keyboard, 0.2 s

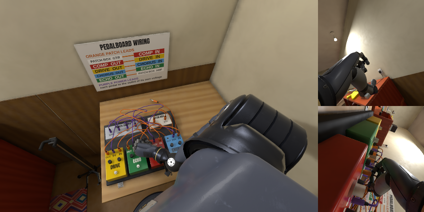R -98 663 305, -32 35 88, -95 -7 -31, 0, tips 17 41 105, 19 49 108, 7 45 63, -10 43 56, -22 41 51. L -537 313 46, -62 50 60, 36 86 -35, 33, tips 15 -13 110, 15 -80 110, 7 -43 74, -10 -40 66, -21 -39 60. Base. Head -46 52. Camera 751, 0 79 62, 100 0 0

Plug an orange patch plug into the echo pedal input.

R> d1 r10 thumb -2 -11 8 index -3 12 8 middle -1 0 2 ring 0 -1 2 little 0 0 2
